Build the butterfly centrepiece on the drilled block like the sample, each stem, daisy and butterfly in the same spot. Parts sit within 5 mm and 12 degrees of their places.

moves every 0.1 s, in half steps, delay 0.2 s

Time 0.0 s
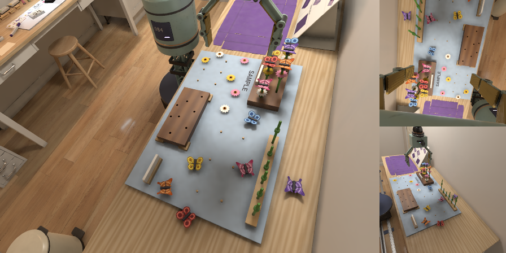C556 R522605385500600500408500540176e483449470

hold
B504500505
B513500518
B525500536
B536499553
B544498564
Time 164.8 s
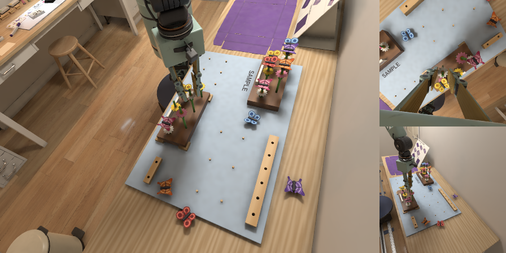C556 R481636374500600500407500464034e466457443

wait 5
R500500500500500500517
hold
hold
hold
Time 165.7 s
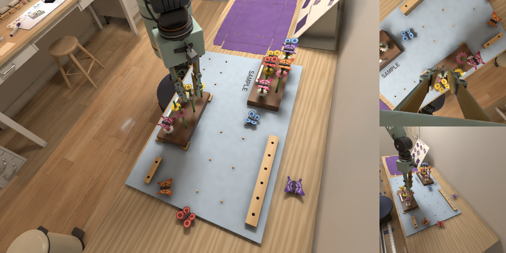C556 R481636374500600500407500464034e466457443

hold
hold
hold
R500490500
R500474500500500500508
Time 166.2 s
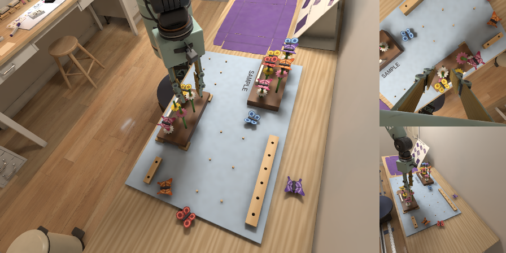C556 R481636374500600500407500464052e466457443

R508450498500504500500
R518434496500508500500
R542444490502520499500
R569468486502536499500
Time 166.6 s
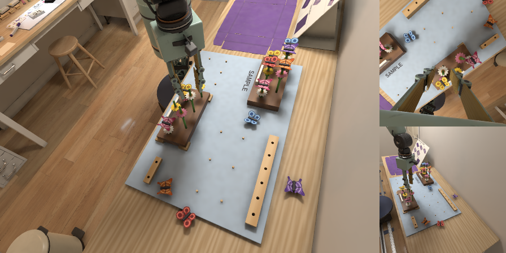C556 R483627374500600499406500467060e465453449

R589504481503546501500
R595530480501548502500
R598554478500550500500
R605570477499552498500
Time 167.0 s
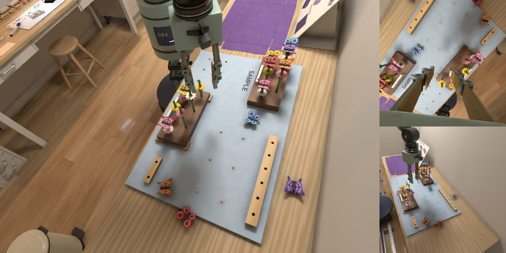C556 R499625370499600500400499496060e474455447

R608578475498556496500
R608582475498556496500
R603576478496552497500
R595572480496546497500
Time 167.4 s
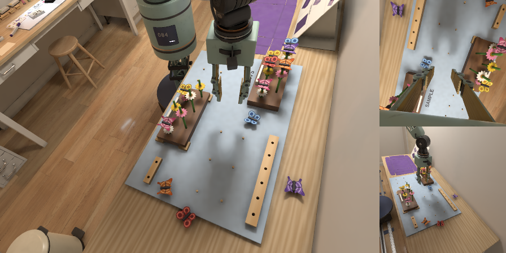C556 R520640365498600502406498535060e490469437

R567562487496534496500
R536552491497520495500
R514538497
R504526498
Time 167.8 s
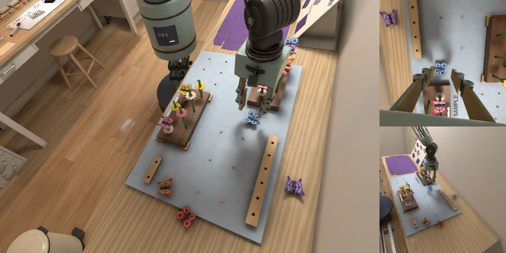C556 R535653362498600501418498558060e501480431

R500514500
hold
hold
hold
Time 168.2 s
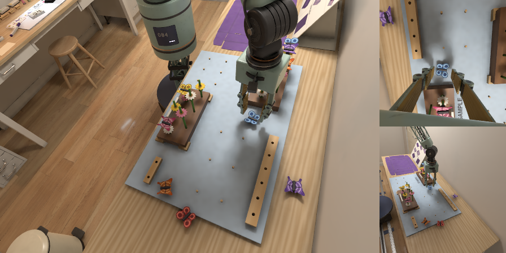C556 R535657362500600501418499558060e501482429

hold
R502508499
R501516497
R501520497
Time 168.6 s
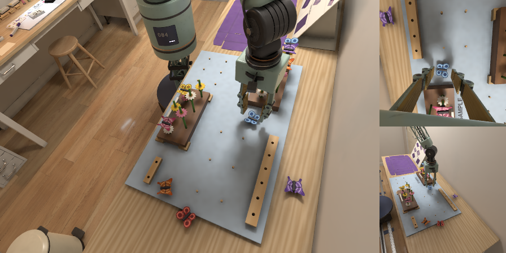C556 R535657362500600500418500558060e501482429

R499520498
R500518500
R500518500
R500512500
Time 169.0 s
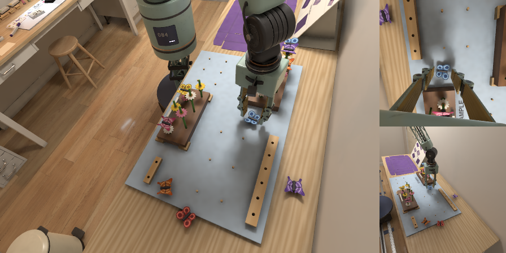C556 R536661362500600501418500558060e502485427

R500508500
hold
hold
R500498500500500500484
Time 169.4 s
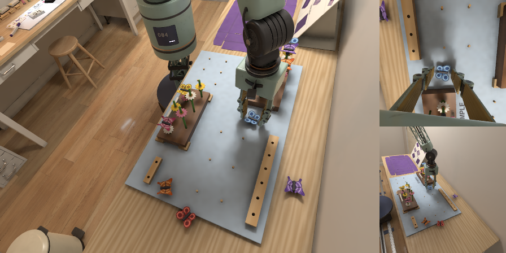C556 R536663362500600500418500558060e502486426

hold
R500500500
hold
hold
hold
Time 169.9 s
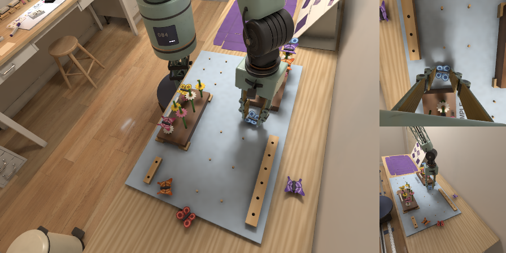C556 R536663362500600501418500558046e502486426

R500500500498500501496
hold
hold
R500486500
R498470501502498499500
